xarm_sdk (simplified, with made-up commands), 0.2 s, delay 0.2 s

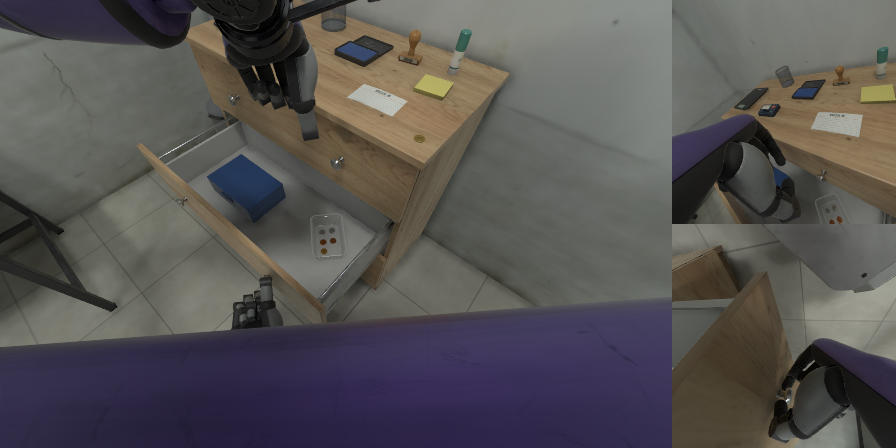R 502 181 482, 96 5 29, 27 26 -93, 10, tips 29 57 195, 30 109 197, 11 79 109, -18 75 98, -39 73 89. L 681 18 874, 3 -15 -99, -98 -17 0, 16, tips 29 -52 196, 30 -112 198, 11 -76 130, -17 -70 116, -37 -68 104. Camera 188 -5 1225, 55 -4 -84, -7 -100 0
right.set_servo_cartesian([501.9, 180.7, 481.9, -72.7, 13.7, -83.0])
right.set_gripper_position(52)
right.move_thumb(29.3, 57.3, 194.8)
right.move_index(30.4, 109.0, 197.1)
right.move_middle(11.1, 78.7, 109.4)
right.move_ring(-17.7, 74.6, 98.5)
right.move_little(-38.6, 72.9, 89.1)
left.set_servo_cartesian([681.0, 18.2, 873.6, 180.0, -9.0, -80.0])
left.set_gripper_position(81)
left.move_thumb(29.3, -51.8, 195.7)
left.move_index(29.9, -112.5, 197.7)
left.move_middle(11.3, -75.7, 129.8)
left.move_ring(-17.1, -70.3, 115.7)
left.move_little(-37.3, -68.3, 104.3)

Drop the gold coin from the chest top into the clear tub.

right.set_servo_cartesian([500.5, 181.2, 481.1, -72.9, 13.9, -83.0])
right.set_gripper_position(0)
right.move_thumb(31.4, 73.4, 189.4)
right.move_index(33.0, 92.9, 189.9)
right.move_middle(11.1, 78.7, 109.3)
right.move_ring(-18.2, 75.1, 98.2)
right.move_little(-37.7, 72.5, 89.2)
left.set_servo_cartesian([666.7, -82.1, 889.8, 180.9, -6.2, -88.0])
left.set_gripper_position(83)
left.move_thumb(29.2, -51.8, 196.1)
left.move_index(29.9, -112.3, 197.7)
left.move_middle(11.2, -75.8, 130.1)
left.move_ring(-17.2, -70.6, 116.1)
left.move_little(-36.5, -67.9, 104.0)
